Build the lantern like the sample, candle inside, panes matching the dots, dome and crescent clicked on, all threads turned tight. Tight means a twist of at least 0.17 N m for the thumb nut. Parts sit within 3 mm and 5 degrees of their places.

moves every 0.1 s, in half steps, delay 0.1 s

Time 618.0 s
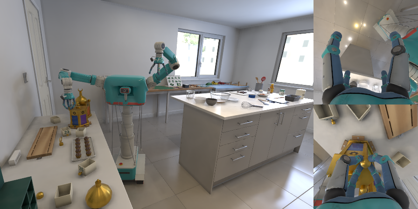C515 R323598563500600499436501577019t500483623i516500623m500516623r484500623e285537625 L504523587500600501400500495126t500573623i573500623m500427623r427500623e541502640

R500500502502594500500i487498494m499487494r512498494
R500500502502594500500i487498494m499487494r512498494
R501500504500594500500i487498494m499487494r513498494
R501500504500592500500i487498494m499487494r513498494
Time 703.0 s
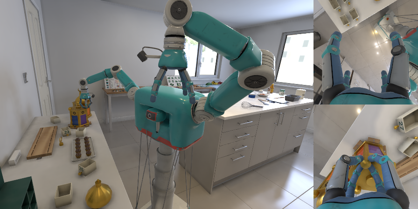C515 R350600576500600500409500458018t500484622i516500623m500516622r484500623e419524584 L512523365501600501429500570126t500573623i573500623m500427623r427500623e576502373

Rt500511494i483500491m501484492r516500491
R500496500500496500500t500504499i494500498m500494498r506500498
R500496500500490500500t500499500i501500500m500501500r499500500
R500498500500482500500t500498500i502500500m500502500r498500500
R500498500500466500500t500497499i503500499m500503499r497500499
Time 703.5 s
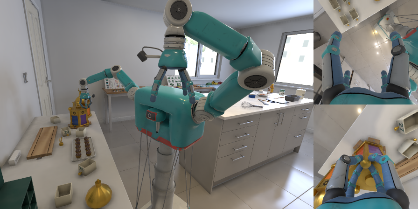C515 R350600576500600500413500451022t500482623i518500623m500518623r482500623e419524584 L512523365501600501429500570126t500573623i573500623m500427623r427500623e576502373

R500498502500448500500t500496499i504500499m500504499r496500499
R502498502500426500500m500503500r497500500
R502498500500406500500t500499500i502500500
R502498500500396498500t500499501i502500501m500502501r498500501
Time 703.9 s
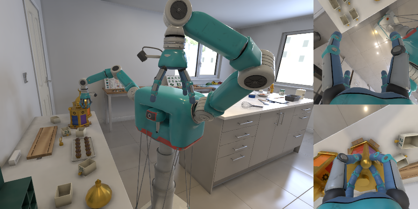C515 R350600576500600500451500413029t500478622i521500623m500521622r479500623e419524584 L512523365501600501429500570126t500573623i573500623m500427623r427500623e576502374

R500498500500396498500
R500498502500396500500m500502500r498500500e501508506
R500498502500396500500t500499500i501500500
R502496500500396498500m500501500r499500500
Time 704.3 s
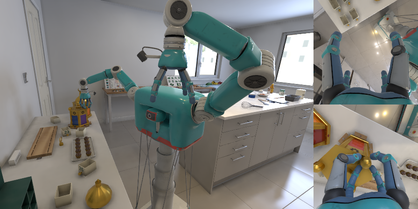C515 R350600576500600500527500404032t500477623i523500623m500522623r477500623e419525585 L512523365501600501429500570126t500573623i573500623m500427623r427500623e575502374

R502498502500396498500
R500498502500394500500
R500498500498394500500
R502496500500396498500
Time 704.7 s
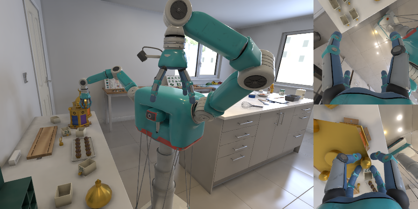C515 R350600576500600500588500452033t500477623i523500623m500523623r477500623e419525585 L512523365501600501429500570126t500573623i573500623m500427623r427500623e575502374

R502498500500396498500
R500498500500396500500
R500498502498396500500
R500496502500396498500e503508506
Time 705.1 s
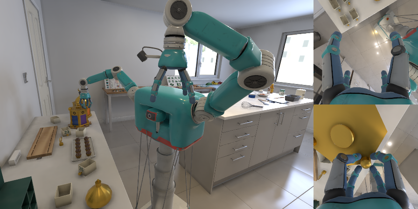C515 R350600576500600500598500519033t500477623i523500623m500523623r477500623e419526585 L512523365501600501429500570126t500573623i573500623m500427623r427500623e575502374

R500496500500396498500
R500498500500396500500
R502498502500394500500
R502496502498394498500
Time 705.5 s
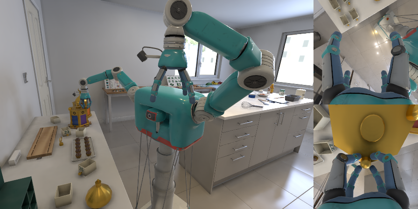C515 R350600576500600501546500589033t500477623i523500623m500523623r477500623e420527586 L512523365501600501429500570126t500573623i573500623m500427623r427500623e575502374

R500498500498396498500
R500498500500396500500
R500498500500396500500
R502498502500396498500
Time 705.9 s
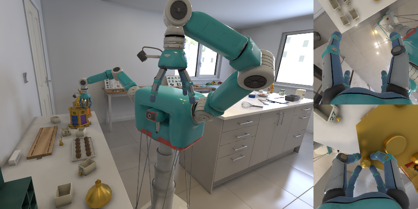C515 R350600576500600500470500595033t500477623i523500623m500523623r477500623e420527586 L512523365501600501429500570126t500573623i573500623m500427623r427500623e575502374

R502498502500396498500
R500498500500396500500e501508506
R500496500500396500500
R500496500500396498500
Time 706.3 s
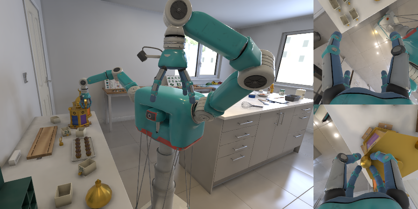C515 R350600576500600500411500545033t500477623i523500623m500523623r477500623e420528587 L512523365501600501429500570126t500573623i573500623m500427623r427500623e576502374

R500498502500402498500
R500498500498438500500
hold
R502498502500498500500
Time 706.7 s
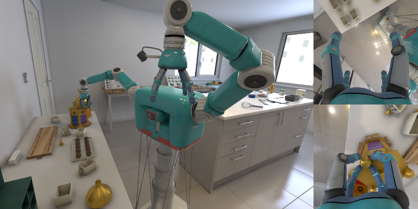C515 R350600576500600500400500500033t500477623i523500623m500523623r477500623e420528587 L512523365501600501429500570126t500573623i573500623m500427623r427500623e576502373

hold
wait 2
R500498500500502500500t500505500i495500500m500496500r505500500
R500498500500504500500
R500498500500510500500t500505500i495500500m500496500r505500500
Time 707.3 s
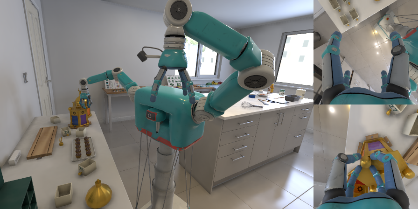C515 R350600576500600500400500501029t500479623i521500623m500521623r479500623e420528587 L512523365501600501429500570126t500573623i573500623m500427623r427500623e576502374

R502496502500518500500t500505500i495500500m500496500r505500500
R502496502500534500500t500505500i495500500m500496500r505500500
R500498500500552500500t500499500i499500500m500496500r505500500
R500498500500574502500t500504498i493500497m500495498r506500497
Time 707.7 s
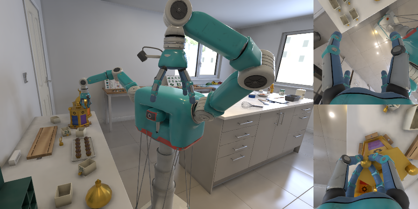C515 R350599576500600500402500521022t500483624i518500624m500518623r483500624e420528587 L512523365501600501429500570126t500573623i573500623m500427623r427500623e576502374

R500498500500594502500t500510495i485500492m500487493r514500492
R500498500500602500500t500513493i482500490m500485491r517500490
R500498500500604500500t500511494i483500491m500485492
R500498500500606502500r515500492
